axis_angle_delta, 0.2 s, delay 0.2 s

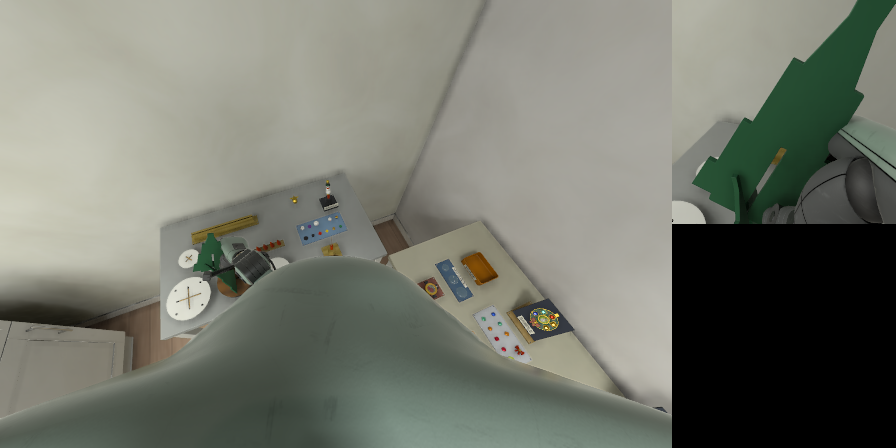R 362 384 990, -15 52 -84, 95 30 2, 0, tips 24 49 148, 30 66 150, 9 67 149, -13 51 67. Base. Camera 95 -1 1728, 49 0 -87, -1 -100 0

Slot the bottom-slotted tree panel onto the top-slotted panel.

position: -0.1 -0.2 -1.2; rotation: -0.96 0.24 -0.13 1.3; thumb: -0.1 2.8 -1.3; index: -0.3 -1.5 -0.6; middle: -0.2 -1.3 -0.7; ring: 0.0 0.0 0.0
base: 0.0 0.0 0.0
